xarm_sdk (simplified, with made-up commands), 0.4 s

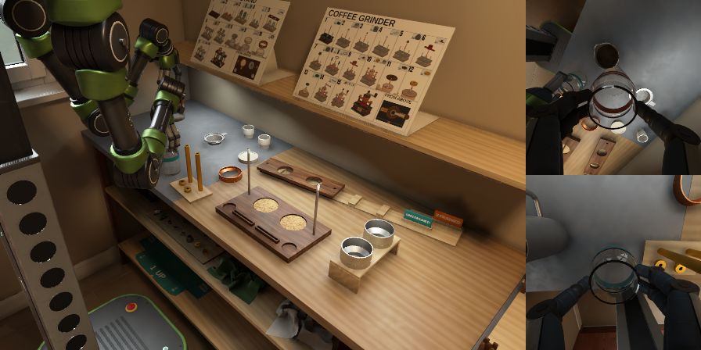R 405 116 945, 0 0 -100, 4 -100 0, 56, tips 0 -37 145, 12 37 147, -12 37 146. L 516 225 1095, -1 -1 -100, 89 46 -1, 56, tips 0 37 145, 12 -37 147, -12 -37 147. Base. Camera -253 -1091 1623, 59 62 -52, 73 -68 0
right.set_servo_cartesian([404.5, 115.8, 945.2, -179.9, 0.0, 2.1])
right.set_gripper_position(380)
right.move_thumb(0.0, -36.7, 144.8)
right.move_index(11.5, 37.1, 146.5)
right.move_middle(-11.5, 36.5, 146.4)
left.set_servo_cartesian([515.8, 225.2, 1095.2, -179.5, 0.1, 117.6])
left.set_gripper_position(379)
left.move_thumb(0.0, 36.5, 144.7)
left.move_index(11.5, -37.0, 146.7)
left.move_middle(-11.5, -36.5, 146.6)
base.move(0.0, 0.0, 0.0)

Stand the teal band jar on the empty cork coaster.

right.set_servo_cartesian([359.7, 59.5, 981.5, -176.4, 6.8, -4.3])
right.set_gripper_position(281)
right.move_thumb(0.0, -14.9, 139.8)
right.move_index(11.5, 17.2, 142.7)
right.move_middle(-11.5, 17.7, 142.5)
left.set_servo_cartesian([494.0, 191.5, 1082.0, -179.0, -0.4, 112.9])
left.set_gripper_position(281)
left.move_thumb(0.0, 15.4, 140.6)
left.move_index(11.5, -17.1, 141.8)
left.move_middle(-11.5, -17.6, 142.6)
